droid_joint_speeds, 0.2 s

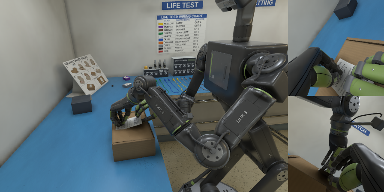R joints 15 13 -61 116 -65 -54 70, 455 51 1011, 86 20 -47, 46 10 88, 20, tips 15 27 124, 21 62 125, 4 62 125, -12 62 121, -27 64 109. L joints 48 20 -41 103 37 -84 19, 532 51 994, 7 -4 -100, -86 51 -8, 0, tips 14 -47 123, 21 -50 125, 5 -50 125, -13 -51 121, -27 -53 109. Torso joints 463. Base. Camera 488 684 1365, -8 -92 -38, -99 10 -4

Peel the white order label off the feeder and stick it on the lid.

[0.00, 0.00, 0.00, 0.00, 0.00, 0.00, 0.00, 0.81, 0.000, 0.005, 0.000, 0.000, 0.000, 0.000, 0.000, 0.000, 0.000, 0.000, 0.000, 0.000, 0.000, 0.000, 0.000, 0.00, 0.00, 0.00, 0.00, 0.00, 0.00, 0.00, 1.00, 0.000, 0.005, 0.005, 0.002, -0.004, 0.005, 0.000, -0.005, 0.004, 0.000, 0.000, 0.000, 0.000, 0.000, 0.000, 0.000, 0.000, 0.000, 0.00]
